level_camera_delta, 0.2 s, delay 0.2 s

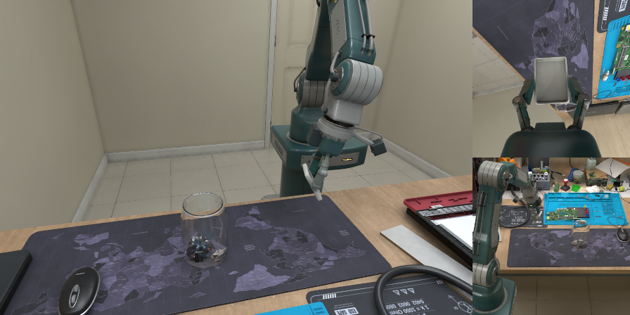R 161 297 519, -25 97 1, -8 -1 -100, 49. Camera 1232, 0 44 90, 100 0 0

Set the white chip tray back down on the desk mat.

R541525505498495463492
